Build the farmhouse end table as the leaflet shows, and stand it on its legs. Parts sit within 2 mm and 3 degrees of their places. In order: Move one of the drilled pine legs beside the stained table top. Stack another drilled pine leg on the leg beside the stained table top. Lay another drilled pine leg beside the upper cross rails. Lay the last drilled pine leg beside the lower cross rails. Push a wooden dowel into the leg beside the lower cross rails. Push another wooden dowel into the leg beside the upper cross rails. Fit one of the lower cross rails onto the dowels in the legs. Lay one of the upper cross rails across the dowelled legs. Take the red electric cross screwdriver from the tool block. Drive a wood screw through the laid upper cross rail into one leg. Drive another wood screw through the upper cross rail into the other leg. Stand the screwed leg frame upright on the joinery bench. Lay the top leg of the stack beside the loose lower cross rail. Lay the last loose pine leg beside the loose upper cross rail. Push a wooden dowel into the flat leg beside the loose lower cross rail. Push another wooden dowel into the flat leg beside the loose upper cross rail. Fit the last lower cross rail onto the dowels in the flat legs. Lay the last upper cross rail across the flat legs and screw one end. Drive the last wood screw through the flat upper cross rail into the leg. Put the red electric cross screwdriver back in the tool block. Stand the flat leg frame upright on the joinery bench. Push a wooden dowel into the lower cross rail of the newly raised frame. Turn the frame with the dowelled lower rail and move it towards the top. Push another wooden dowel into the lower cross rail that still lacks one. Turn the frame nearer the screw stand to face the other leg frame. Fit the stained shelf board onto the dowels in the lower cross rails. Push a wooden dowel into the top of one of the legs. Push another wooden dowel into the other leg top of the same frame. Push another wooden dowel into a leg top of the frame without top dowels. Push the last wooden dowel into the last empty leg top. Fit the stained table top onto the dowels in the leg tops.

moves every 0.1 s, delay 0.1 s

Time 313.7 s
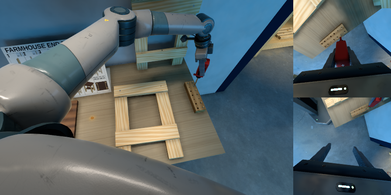C560 R628570296499600501537500593093e663532224 L577654376531595490532500595042e478572353 E519560

hold
hold
L498497499
L498495499
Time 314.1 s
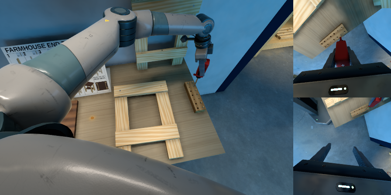C560 R628570296499600501537500593093e663532224 L577654376531595490532500595042e478572353 E519560

L498492499
L499488499
L499483499
L499480499
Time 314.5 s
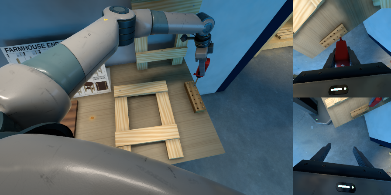C560 R628570296499600501537500593093e663532223 L577652376531595490532500595042e477571353 E519560

L498479499
L498482499e503489502
L498487499
hold
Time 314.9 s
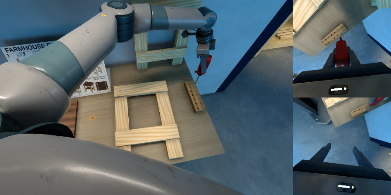C560 R628570296499600501537500593093e663532224 L576647376531595490532500595042e476568354 E519560

L499495499
hold
hold
L498492499
L497487499
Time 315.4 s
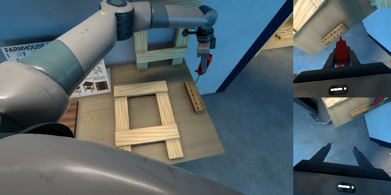C560 R628570296499600501537500593093e663532223 L577646376531595490532500595042e476567354 E519560

L492480500
L486478500
L475479499
L463482498499500500500
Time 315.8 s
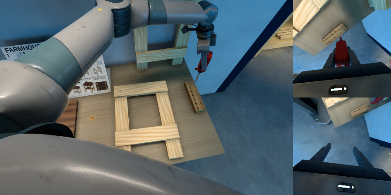C560 R628570296499600501537500593093e663532224 L573640376531595490532500595042e472564356 E519560

L451485498e452490511
L441487498e444490511
L435490497
L433493496
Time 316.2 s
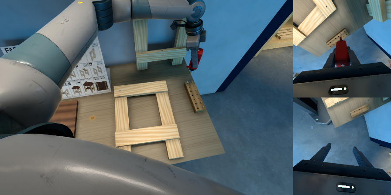C560 R628570296499600501537500593093e663532223 L558636376531594490532500595042e455561359 E519560

L432497496
L433502497e440500499
L437505497e442500496
L443506497
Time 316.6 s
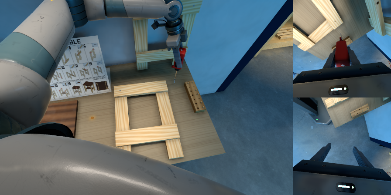C560 R628570296499600501537500593093e664532223 L538637375531594489532500595042e435560360 E519560

L455505497
L468504498
L481502498
hold
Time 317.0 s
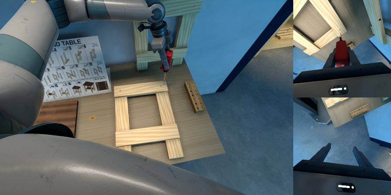C560 R628570296499600501537500593093e664532223 L526639375531594489532500595042e425561358 E519560

hold
hold
hold
L496502499501500501500
L495507499
